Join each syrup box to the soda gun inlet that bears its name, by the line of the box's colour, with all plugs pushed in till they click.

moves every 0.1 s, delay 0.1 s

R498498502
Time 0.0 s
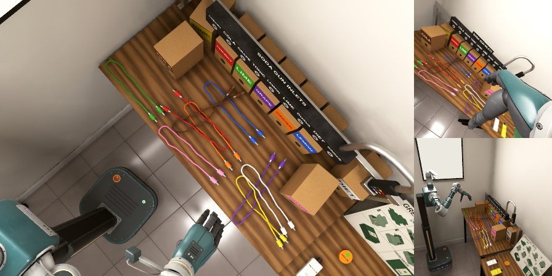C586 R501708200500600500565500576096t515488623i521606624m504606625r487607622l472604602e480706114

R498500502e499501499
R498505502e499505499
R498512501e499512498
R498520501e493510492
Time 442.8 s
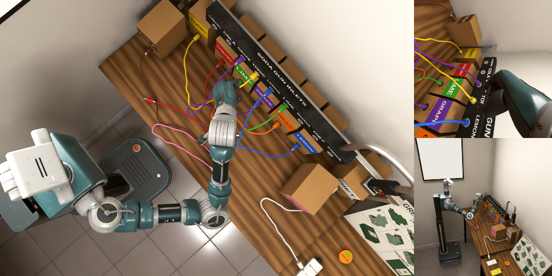C586 R531752304560573533452500588016t515525625i515568626m507544574r490540566l479539560e513766207

R454498529498518505500
R463499522499514504500
R473499515499510503500
R486499507
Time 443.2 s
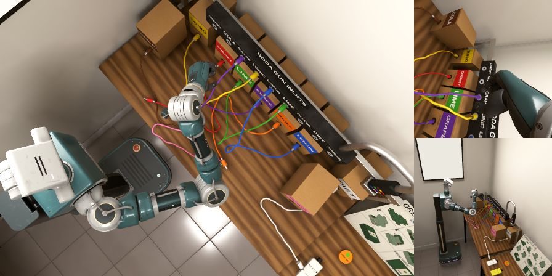C586 R511752316562577516476500597016t515525625i515568626m507544574r490540566l479539560e511762228

R494499502500502501500
R498500500
hold
hold
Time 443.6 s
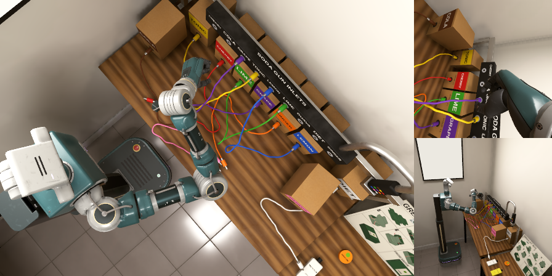C586 R509752317561578514479500598016t515525625i515568626m507544574r490540566l479539560e511762229

hold
hold
R498500501
hold
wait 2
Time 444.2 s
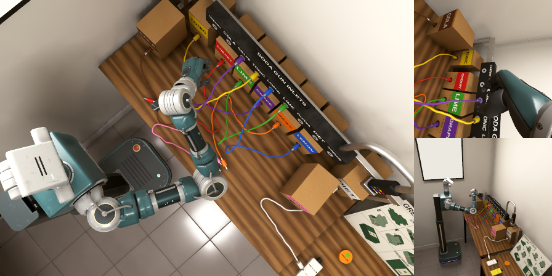C586 R509752317561578514479500598016t515525625i515568626m507544574r490540566l479539560e511762229

hold
B496495504
B491487512
B483476522
B477466530
B472457537
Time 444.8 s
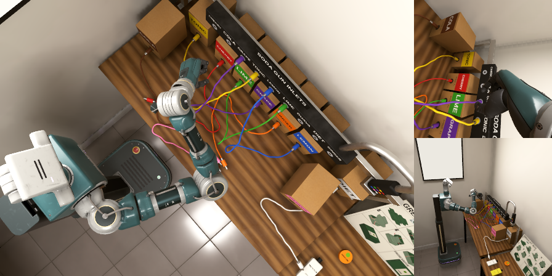C586 R507752316560578515476500597016t515525625i515568626m507544574r490540566l479539560e511762227

B468450543
B465446547
B464443550
B464442550
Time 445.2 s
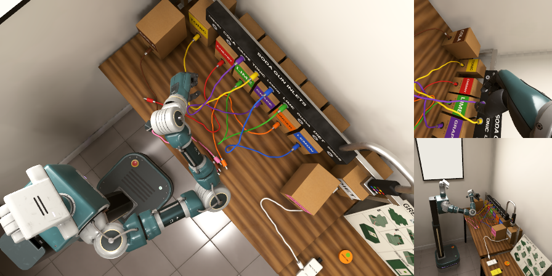C586 R498752303558578523463500593016t515525625i515568626m507544574r490540566l479539560e514762215

B465443550
B466447547
B469452543
B473459536
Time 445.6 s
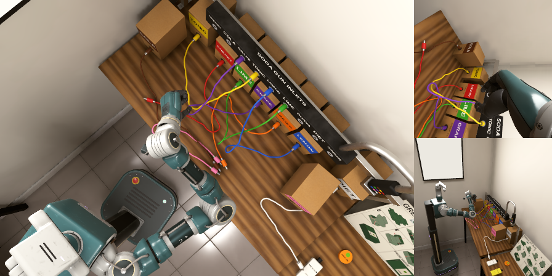C586 R491752292554578530452499588016t515525625i515568626m507544574r490540566l479539560e518762208

B478467529
B485477521
B491487512
hold
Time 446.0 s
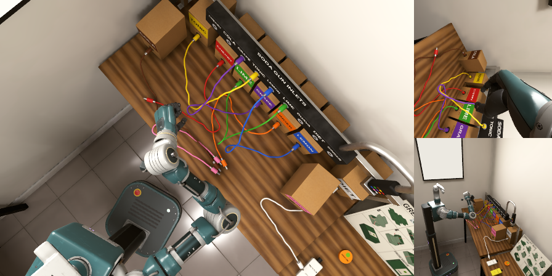C586 R487752283552578535445499583016t515525625i515568626m507544574r490540566l479539560e521762202

hold
hold
hold
hold
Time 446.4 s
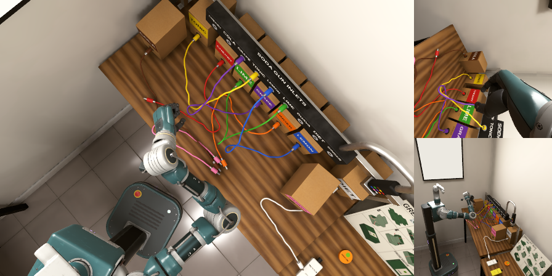C586 R486752284551578535444500583016t515525625i515568626m507544574r490540566l479539560e521762202

hold
hold
hold
R491508504499503501500
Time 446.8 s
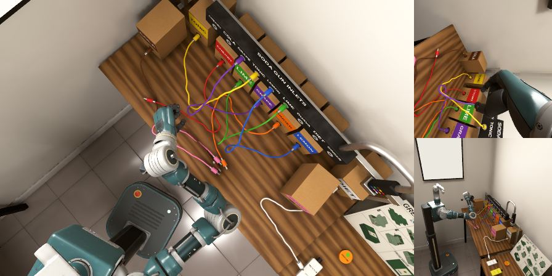C586 R487752283551578535444500583016t515525625i515568626m507544574r490540566l479539560e521762202

R483517509499507502500
R473529516498512503500
R467535520498515503500
R464539521498516504500
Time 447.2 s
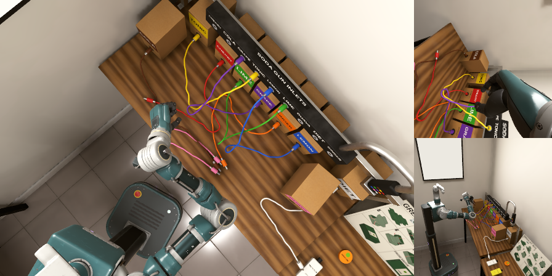C586 R482758286552580529451499587016t515525625i515568626m507544574r490540566l479539560e517764206

R464539521498516504500e471509522
R465539521498516505500e472503521
R465539521499517505500e469505520
R465540521500516505500
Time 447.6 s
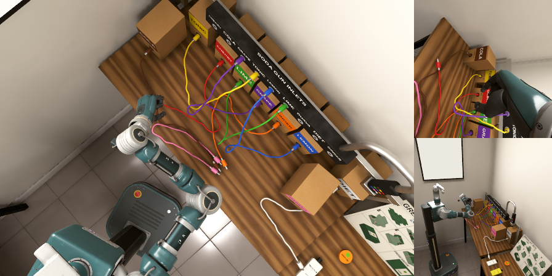C586 R468774294552584514472501596016t515525625i515568626m507544574r490540566l479539560e505768215

R465541521500516505500
R469542520500515505500e465508515
R474545519500514504500e473498513
R482548518500511504500e483491511
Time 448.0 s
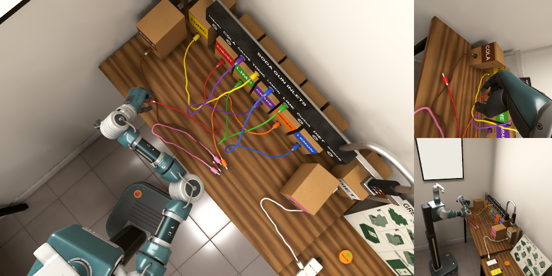C586 R454791303548588502495500600016t515525625i515568626m507544574r490540566l479539560e490772223

R488551517501509504500e487490509
R495551514501507504500e491491507
R499547512501505503500e490498504
R501537509501503503500e490504503
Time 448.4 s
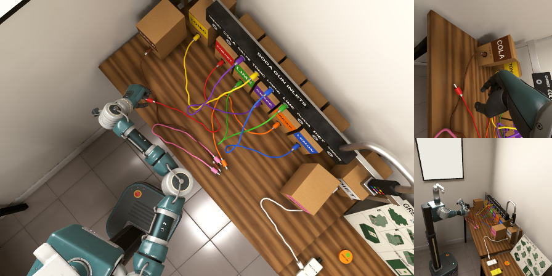C586 R449812310543590496509500600016t515525625i515568626m507544574r490540566l479539560e483768227

R500526506500502502500
R500513502
hold
R499500499501500500500
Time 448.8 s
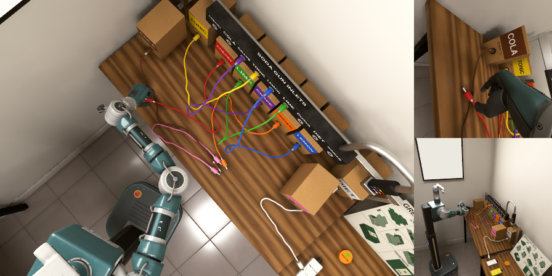C586 R449824313541591494512501599016t515525625i515568626m507544574r490540566l479539560e480770227

hold
hold
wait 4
R501499499
hold
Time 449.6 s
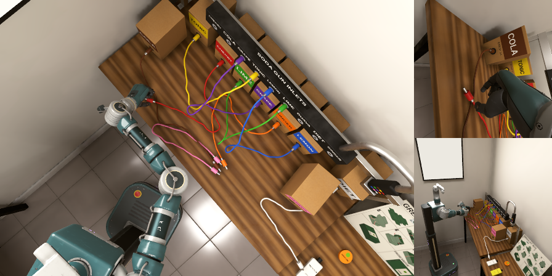C586 R449824313541591495512500599016t515525625i515568626m507544574r490540566l479539560e480770227

hold
hold
R498505499500503500500
R497510499500506500500
R495517500500508500500
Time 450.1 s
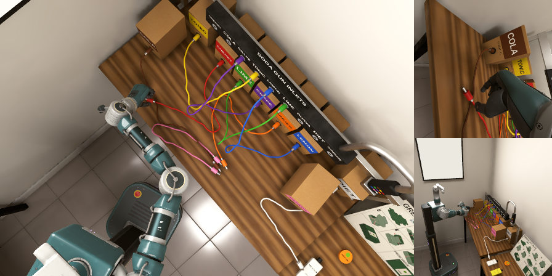C586 R449825312540591494515500599016t515525625i515568626m507544574r490540566l479539560e478771227

R496518500500508500500
R496518499500506500500
R499514499
R500509500
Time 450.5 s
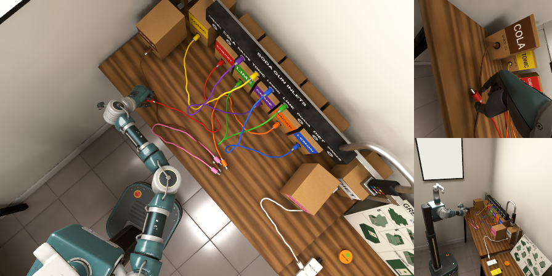C586 R448831313540591490523501597016t515525625i515568626m507544574r490540566l479539560e473774228

hold
R499500499
hold
hold
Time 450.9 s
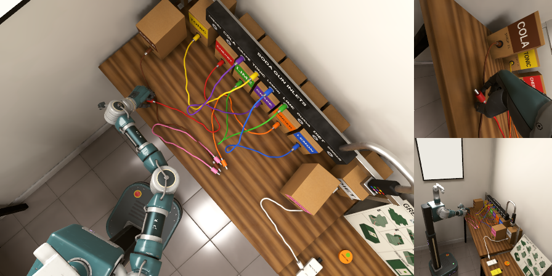C586 R448834313540591490524500597016t515525625i515568626m507544574r490540566l479539560e472775227

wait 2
Rt499506500i500494500
hold
Ri501493500
Rt500505500i501493500
Rt501505500i501494500
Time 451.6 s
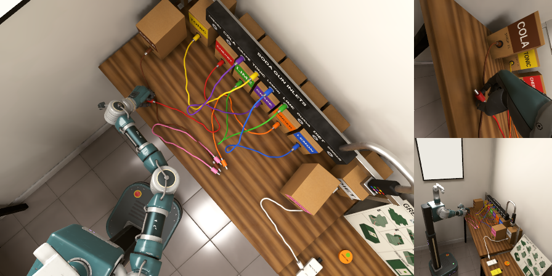C586 R448834313540591490524500597008t515531625i515563626m507544574r490540566l479539560e472775227

Rt501506498i501493498
Rt502519493i503480492m500500498r500500498l500500498
Rt504531486i506469484m500500497r500500497
Rt504535483i507466481m500500497l501500497
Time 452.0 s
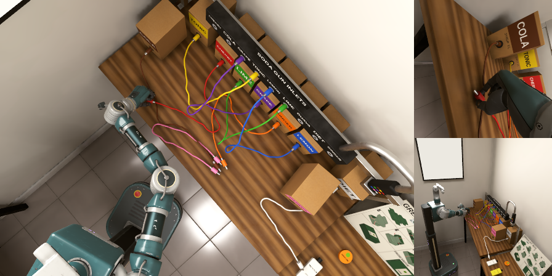C586 R448834313540591490524500597005t515532624i516559626m507544574r490540566l479539559e472775227

Rt504536483i507466481m500500497r500500497
R500494498m500500497r500500497l501500498
R501483495500499500500m500500497r500500497l500500498
R504474485500495500500t505535483m500500497r500500497l500500498
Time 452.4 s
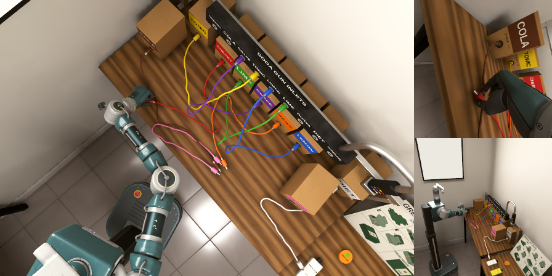C586 R448833313540591490524500597003t514533624i516559625m507544570r490540562l479539556e473775227

R509472471500490500500e546492489
R514474459500486500500m500500497r500501497l500501498
R516477453500484500500
R516480451499482500500t507535483m500500497l500501498
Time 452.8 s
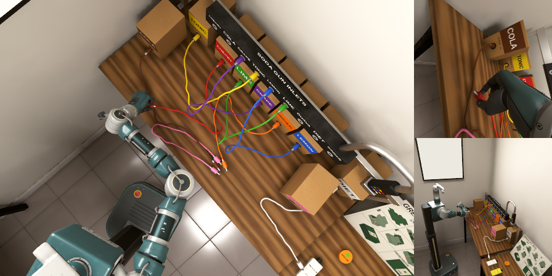C586 R451823303541591495512500599003t514533624i516559625m507544566r490540559l479540554e488772223

R518482452499482500500
R520484453499482500500m500501498r499501499e550490465
R521486454499482500500l500501499e548488461
R522488456499482500500e545486458
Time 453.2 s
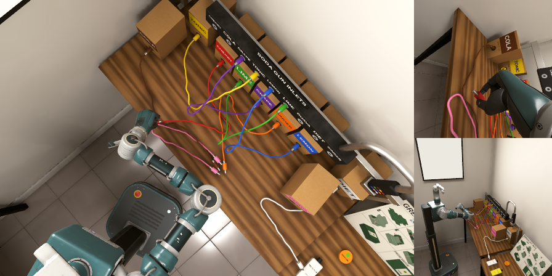C586 R459814282540591507484499599003t514533624i516559625m507545563r490541557l478541552e515768206

R523490457499482500500r500501499
R524491458499482500500
R524492458499481500500
R525492459500481500500
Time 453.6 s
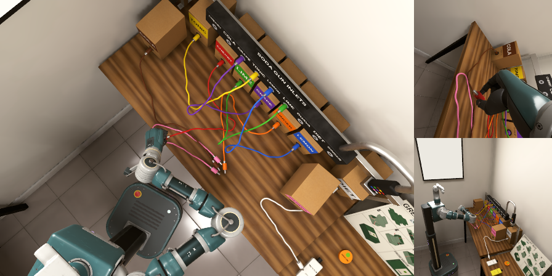C586 R467811268538591515463500593004t514533624i516559625m507545563r490542556l478542551e527765192

R527493460500482500500
R531494462500482500500
R535497464499482500500
R539500467499482500500
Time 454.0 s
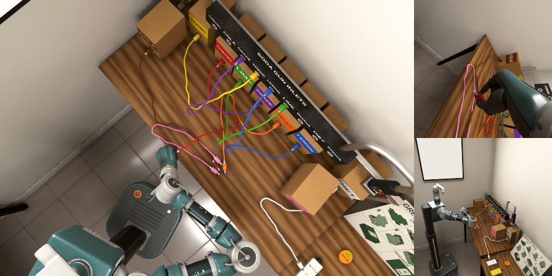C586 R480808250532591526438500578004t514533624i516559625m507545563r490542556l478542551e540756159

R542503470499483501500
R545504473500484501500
R545505475500484500500
R545505476500484500500
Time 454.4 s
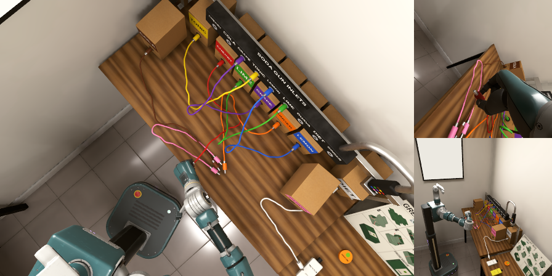C586 R495809239526591531423500564004t514533624i516559625m507545563r490542556l478542551e540750140

R545505476500484500500
R545506476500484500500
R544507478500484500500
R543509479500485500500
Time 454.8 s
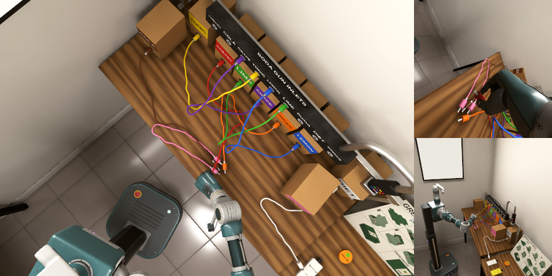C586 R516811228518591537410500544004t514533624i516559625m507545563r490542556l478542551e537747124

R543512481501486500500
R542514482501487499500
R541516483500488499500e503501507
R540517484500489499500
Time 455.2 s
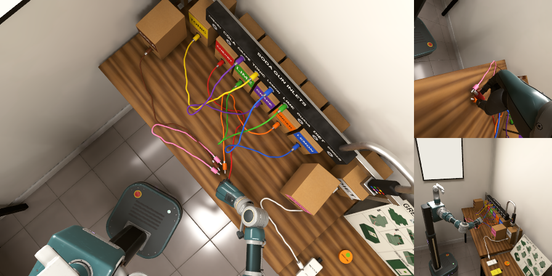C586 R534817220510591540403500526004t514533624i516559625m507545563r490542556l478542551e537747124

R539518485500490499500
R534521486500491500500
R527523489500493500500
R518523493500495499500
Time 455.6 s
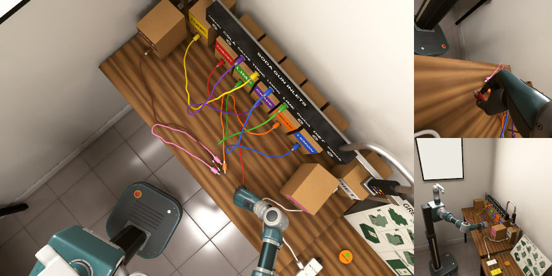C586 R549825214504591541401499513004t514533624i516559625m507545563r490542556l478542551e538750129

R509521496t508535483r500501499
R503515498500499499500
R501507498
hold
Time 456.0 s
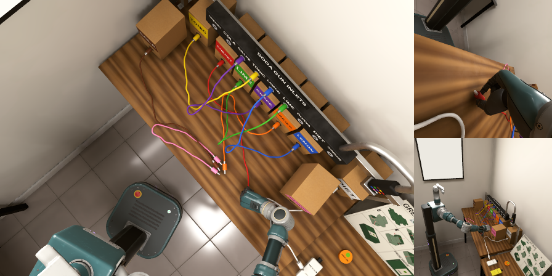C586 R553832213504591541400500509004t515533624i516559625m507545563r490543556l478542551e539752132

R499499500
hold
hold
hold
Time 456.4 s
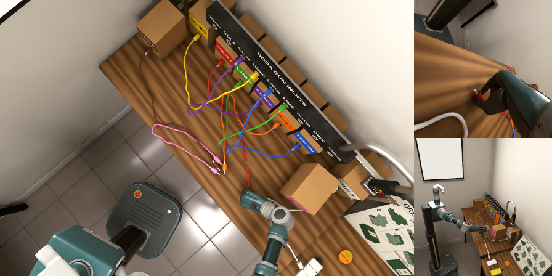C586 R553833213504591541400500509004t516533624i516558625m507545563r490543556l478542551e539752132

hold
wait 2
R497499499
hold
hold
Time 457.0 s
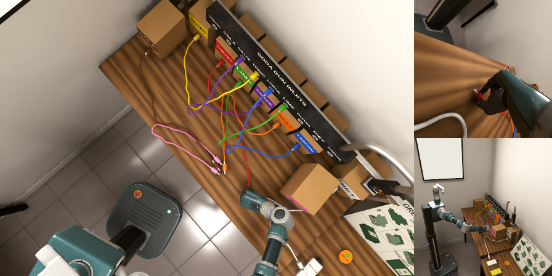C586 R553833213504591541400500509004t516533624i516558625m507545563r490543556l478542551e539752132

hold
R499500500t503528489i505474488
Rt501510497i501491497
Rt500499500i500501500
Ri500501500
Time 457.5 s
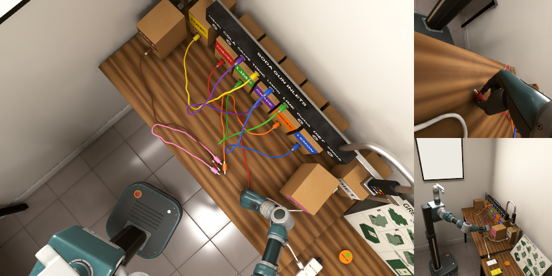C586 R553833213504591541400500509004t516532624i516559626m507545563r490543556l478542551e539753132

Rt500499500i500501500
Rt501498500i500502500
Rt501495500i500505500m500500502r500499501l500499501
Rt500494499i500507499m500501504r500499502l500500503
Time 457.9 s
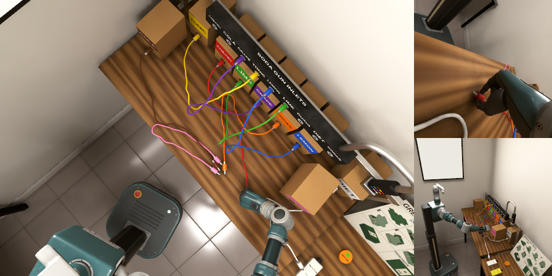C586 R553833213504591541400500509008t516530625i516562626m507545563r490543556l478542551e539753132

Rt499497500i499505500m500499506r500499505l500499503
Rm500497506r500499504l501498506
Rm499497505r500499506
Ri500499500m499500505r500499505l500500503
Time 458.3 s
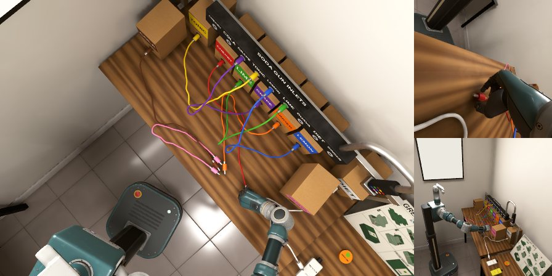C586 R553833213504591541400500509015t516525624i515568626m507543570r490541561l478540556e539752132

R498497500r500499504l500500502
R497486500500501500500m500501502r500500502
R495475500500504500500r500500501
R489474501502510500500m500500501r500500501l501500501
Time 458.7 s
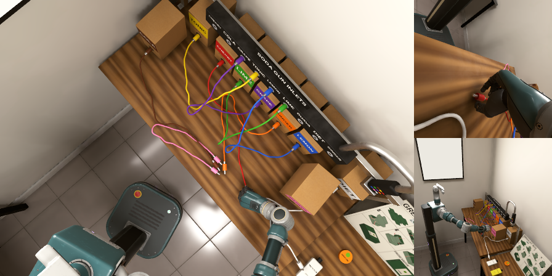C586 R553830213504591541401500510015t516526625i515568626m506543573r490540565l478539559e538751130

R484481502503517500500
R482488503503520499500
R482491504503521499500
R481494505503521499500
